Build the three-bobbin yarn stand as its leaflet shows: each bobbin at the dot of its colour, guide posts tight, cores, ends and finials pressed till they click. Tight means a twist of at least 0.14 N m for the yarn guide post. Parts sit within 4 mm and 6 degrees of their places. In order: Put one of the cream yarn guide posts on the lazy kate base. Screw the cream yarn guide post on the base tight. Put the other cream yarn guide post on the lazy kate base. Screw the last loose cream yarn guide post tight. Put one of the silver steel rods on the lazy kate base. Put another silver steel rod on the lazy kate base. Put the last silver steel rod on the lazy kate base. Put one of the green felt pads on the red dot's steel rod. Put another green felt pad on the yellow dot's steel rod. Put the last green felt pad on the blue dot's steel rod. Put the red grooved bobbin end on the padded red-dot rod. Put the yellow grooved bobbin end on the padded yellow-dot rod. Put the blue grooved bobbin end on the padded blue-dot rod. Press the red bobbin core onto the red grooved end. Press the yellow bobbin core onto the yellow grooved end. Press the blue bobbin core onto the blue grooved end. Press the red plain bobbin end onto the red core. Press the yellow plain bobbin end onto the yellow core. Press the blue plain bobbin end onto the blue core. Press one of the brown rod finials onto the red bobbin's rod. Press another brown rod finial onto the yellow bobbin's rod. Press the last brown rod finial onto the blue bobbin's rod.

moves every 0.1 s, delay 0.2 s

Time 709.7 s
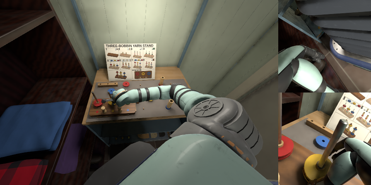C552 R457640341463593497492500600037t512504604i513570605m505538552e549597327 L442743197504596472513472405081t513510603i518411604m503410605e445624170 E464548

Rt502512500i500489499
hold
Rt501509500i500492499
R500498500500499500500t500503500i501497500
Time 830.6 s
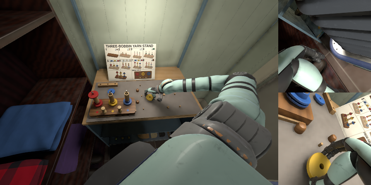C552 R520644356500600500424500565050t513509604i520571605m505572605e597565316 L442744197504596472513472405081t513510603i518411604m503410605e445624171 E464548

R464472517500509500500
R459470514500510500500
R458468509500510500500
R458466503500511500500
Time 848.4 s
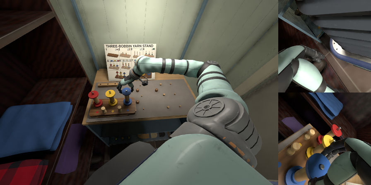C552 R480614342500600500400500492051t513507605i520569605m505570605e575567333 L442744197504596472513472405081t513510603i518411604m503410605e445624171 E464548

R500501499
R500501499
hold
R500499499
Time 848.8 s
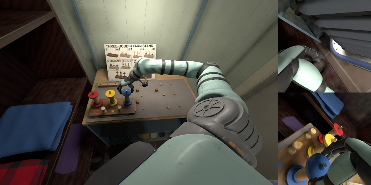C552 R480615342500600500400500491051t513507605i520569605m505570605e575568333 L442744197504596472513472405081t513510603i518411604m503410605e445624171 E464548

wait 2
R499498499500508500500
R500498499500519500500
R501499499500531500500
R501499499500540500500
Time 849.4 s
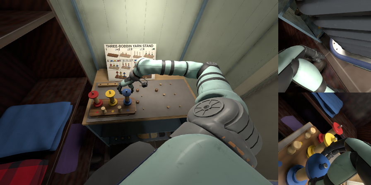C552 R480615342500600500400500501051t513507605i520570605m505570605e576567333 L442744197504596472513472405081t513510603i518411604m503410605e445624170 E464548

R500499499501545500500
R500499500501548500500
R500499500500549500500
R500499500500549499500
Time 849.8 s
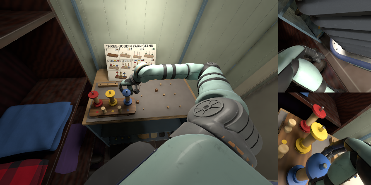C552 R481615342500600500419500559051t512507605i520569605m505570605e572570334 L442744197504596472513472405081t513510603i518411604m503410605e445625171 E464548

R500499500501546499500
R499499500502539499500
R500498499501523499500
R500498499
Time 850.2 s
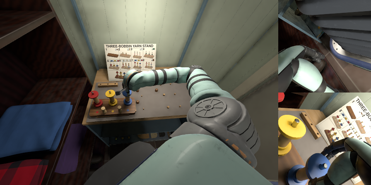C552 R481615342499600499478500598051t512507605i520569605m505570605e558575337 L442744197504596472513472405081t513510603i518411604m503410605e445624171 E464548

hold
R501499499501500499500
hold
hold
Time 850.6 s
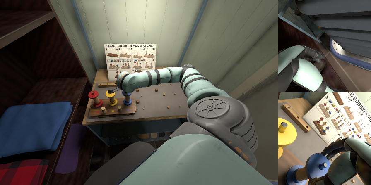C552 R481615342500600500491500600051t512507605i520569605m505570605e555575338 L442744197504596472513472405081t513510603i518411604m503410605e445624171 E464548

hold
hold
Rt502520498m500491499
R501500499499500500500
hold
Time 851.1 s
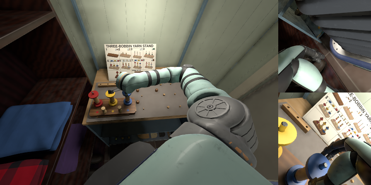C552 R481615342500600501491499600051t512507605i520569605m505570605e555575338 L442744197504596472513472405081t513510603i518411604m503410605e445625171 E464548

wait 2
Rt501510500i499495500m500495500
R500500499500499500500t499500500i500499500m500499500
R500500499500498500500t500499500i500501500m500501500
R501499499t500499500i500502500m500502500
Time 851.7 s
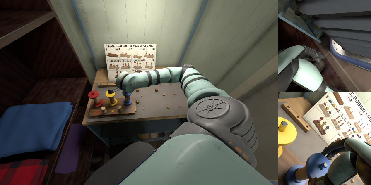C552 R481615342500600500490500600052t513506605i520570605m505571605e555575338 L442744197504596472513472405081t513510603i518411604m503410605e445625171 E464548

R501497499t500499500i500502500m500502500
R500495499t500498500i500503500m500503500
R500493500500501500500t500494500i500507500m500506500
R500492499500502500500t500496500
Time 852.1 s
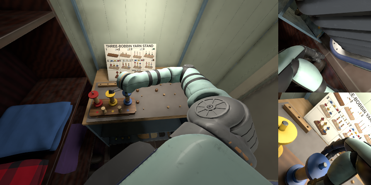C552 R481615342500600500489500599056t512504605i520573605m505573605e556575338 L442744197504596472513472405081t513510603i518411604m503410605e445624171 E464548

R500492499
R500492499
hold
hold
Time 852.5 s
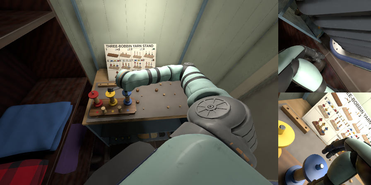C552 R481612342500600500491500600066t512500605i520579605m505578605e555572339 L442744197504596472513472405081t513510603i518411604m503410605e445624171 E464548

hold
Rt500505500i500494500m500494500
R500500499t500510500i500489500m500489500
Rt500511500i500488500m500488500
R501500499t500511500i500488500m500488500
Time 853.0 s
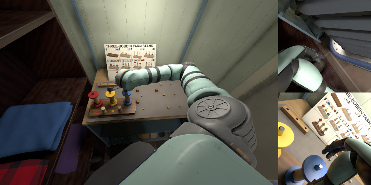C552 R481612342500600500491500600056t512504605i520573605m505573605e555572339 L442744197504596472513472405081t513510603i518411604m503410605e445624171 E464548

R501500499t500510500i500495500m500495500
R500500499t500503500i500495500m500495500
R500502499t500503500
R500503499i499498500
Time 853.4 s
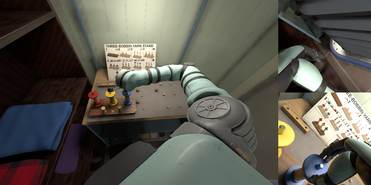C552 R481613342500600500491500600035t513515605i520563605m505563605e555573339 L442744197504596472513472405081t513510603i518411604m503410605e445624171 E464548

R500504499t501512498i499494499m500494499
R500506499t502521495i499490498m500490497
R500508499t502521495i499489498m500490497
R501509499t501512497i499495499m500496499
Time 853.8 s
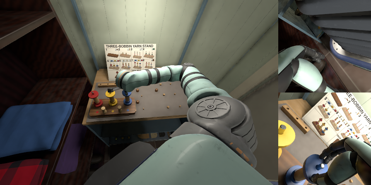C552 R481614343500600500491500600018t513526603i520556604m505555603e555574339 L442744198504596472513472405081t513510603i518411604m503410605e445625171 E464548

R501508500t500501500i500499500m500502501
R501509500t500496502i500502501m500505502
Rt499493502i500503501m500505502
R501508500t499492502m500505501
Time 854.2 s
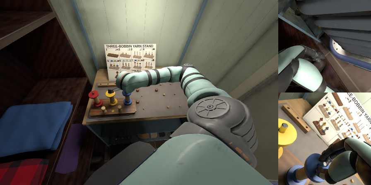C552 R481615343500600501491499600011t514531602i519554604m505554603e555575339 L442744198504596472513472405081t513510603i518411604m503410605e445625171 E464548

Rt499491502i501505501m500504501
Rm500504501
Rt499491503i501506502m500504502
Rt499490503
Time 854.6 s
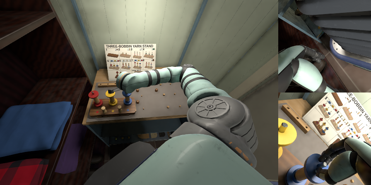C552 R481615343500600501491499600012t513530602i519553603m505556603e555575339 L442744198504596472513472405081t513510603i518411604m503410605e445625171 E464548

R501506500i501507502
R506496501t499488503i501508502m500505502
R514489503498500499500t499485502i501511501m500508501
R524503506t500488500i500509500m500508500
R532525506
R533535505t500496500
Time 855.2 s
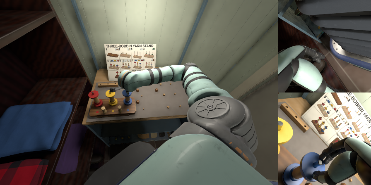C552 R485613343500600499491501600032t512518605i520562605m505562605e562572337 L442744197504596472513472405081t513510603i518411604m503410605e445624170 E464548

R530537505
R526536505500501500500
R522531504
R517524504
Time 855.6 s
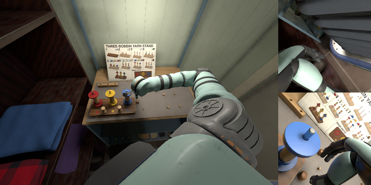C552 R500631346500600499491501600042t513512604i520567605m505567605e575577330 L442744197504596472513472405081t513510603i518411604m503410605e445624171 E464548

R513518503
R508510501
R502502499
hold
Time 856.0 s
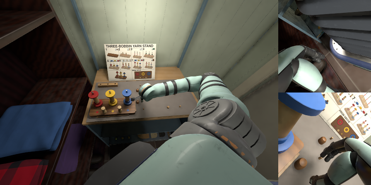C552 R506639348500600499492501600042t513512604i520567605m505567605e581577326 L442744197504596472513472405081t513510603i518411604m503410605e445624171 E464548

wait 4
R499498500
hold
hold
hold
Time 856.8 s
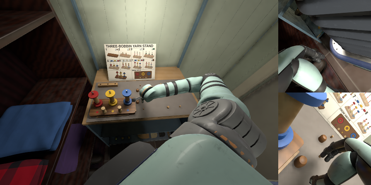C552 R506640348500600499492501600042t513512604i520567605m505567605e580578326 L442744197504596472513472405081t513510603i518411604m503410605e445624171 E464548

R488500498501500500500
R478503497502499500500
R481511497
R489517498
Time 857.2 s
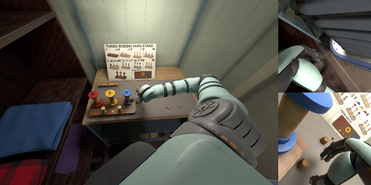C552 R501641347500600500491500600042t513512604i520567605m505567605e576582327 L442744197504596472513472405081t513510603i518411604m503410605e445625171 E464548

R496516499
R500512499
R501505499
R500500499
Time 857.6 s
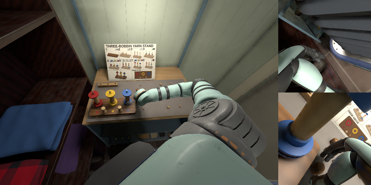C552 R498648347501600500491500600042t513512604i520567605m505567605e573587326 L442744197504596472513472405081t513510603i518411604m503410605e445624171 E464548

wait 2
Rt500506500i500496500m500495500
hold
Rt500506500i500496500
Rt500504500i500496500m500495500
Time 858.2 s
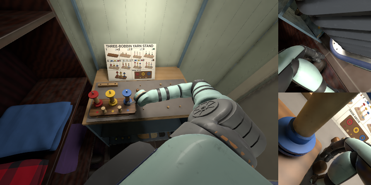C552 R498648347500600500491500600034t513517604i520563605m505563605e573587326 L442744197504596472513472405081t513510603i518411604m503410605e445625171 E464548

Rt500504500i500496500
Rt500504500i500496500m500496500
Rt500504500i500496500m500496500
Rt500504500i500496500m500496500
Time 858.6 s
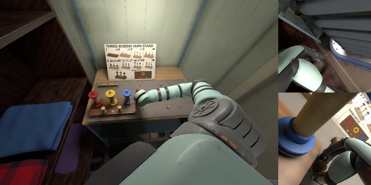C552 R498648347500600500491500600026t513520605i520559605m505558605e573587326 L442744197504596472513472405081t513510603i518411604m503410605e445625171 E464548

Rt500504500i500496500m500496500
Rt500502500i500496500m500495500
Rt500499500i500496500m500501500
Rt500504499i499500500m500499499
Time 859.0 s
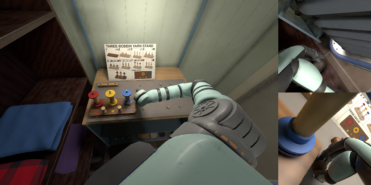C552 R498648347500600500491500600020t513523605i520555605m505555606e573587326 L442744197504596472513472405081t513510603i518411604m503410605e445625171 E464548

Rt501512497i500498499m500496498
Rt501517495i499496498m500493497
Rt501512497i500496499m500494498
R500497499i499495499
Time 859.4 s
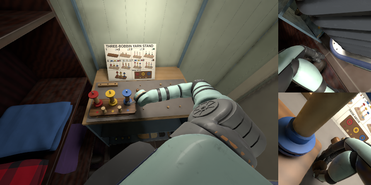C552 R498648347500600500491500600017t513525604i520555605m505555605e573587326 L442744197504596472513472405081t513510603i518411604m503410605e445624171 E464548

R500494500m500493498
R500486500t501512497
R499475499
R497465502
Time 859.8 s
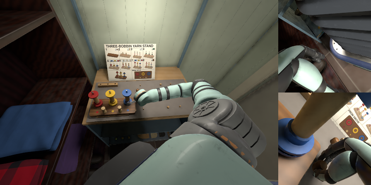C552 R498645347500600500491500600018t513525604i520555605m505555605e574586326 L442744197504596472513472405081t513510603i518411604m503410605e445624171 E464548

R494458509500498500500t501513496i499494498e498476512
R487459518500494500500t501515495i499493498m499492497
R479465527500491500500
R472473533500489500500
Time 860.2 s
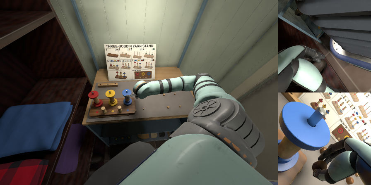C552 R495629351500600501487499599017t513525604i520555605m505555605e573577331 L442744198504596472513472405081t513510603i518411604m503410605e445625171 E464548

R467481535500487500500
R464484534500484500500
R462486528500483500500
R460486521501482501500
